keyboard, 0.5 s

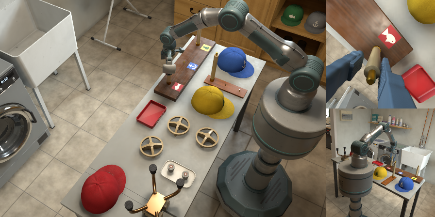R 28 1266 1238, 1 100 -1, 1 -1 -100, 33. Base. Camera 1422, 0 80 61, 100 0 0

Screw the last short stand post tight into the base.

> a5 f1 w2 e22 x33
